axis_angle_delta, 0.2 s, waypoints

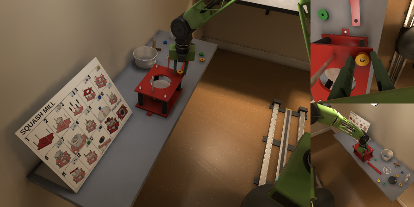R 753 69 117, 0 0 -100, -82 -58 0, 35. Base. Camera 247 839 855, 45 -53 -72, -76 -66 1

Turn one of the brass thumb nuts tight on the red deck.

position: 0.0 0.0 0.0; rotation: 0.00 0.00 1.00 19.5
